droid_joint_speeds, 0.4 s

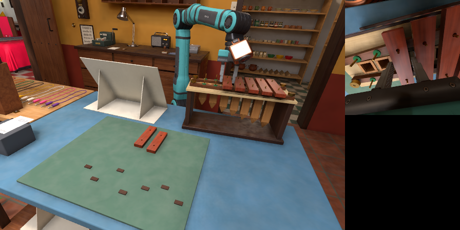R joints -22 -11 105 -6 77 34, 547 171 1012, 16 -4 -99, 20 98 0, 41. Base. Camera 1351 -55 1248, -88 -1 -47, -3 100 4

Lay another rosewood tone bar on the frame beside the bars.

[0.02, 0.00, -0.13, 0.00, 0.12, -0.03, 0.54, 0.000, 0.000, 0.000]
